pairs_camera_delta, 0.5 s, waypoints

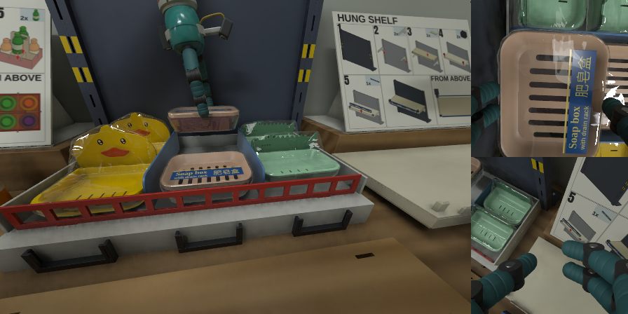R 324 -231 203, -38 56 74, 74 -30 60, 23, tips 0 -20 145, 12 19 146, -12 20 146. L -64 -104 316, 18 89 41, 15 39 -91, 95, tips 0 59 146, 12 -53 147, -12 -54 147. Base. Head -7 26. Camera 173, 0 -90 -44

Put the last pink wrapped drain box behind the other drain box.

R: position x=+0 y=+0 z=+0 grip=+1 thumb thumb_x=+0 thumb_y=-1 thumb_z=+0 index index_x=+0 index_y=+1 index_z=+0 middle middle_x=+0 middle_y=+0 middle_z=+0 | L: position x=+1 y=+41 z=+23 grip=-15 thumb thumb_x=+0 thumb_y=-19 thumb_z=+1 index index_x=+0 index_y=+14 index_z=+0 middle middle_x=+0 middle_y=+15 middle_z=+0 | base forward=+0 left=+0 turn_left=+0.0 | head pan=+0.1 tilt=+0.0
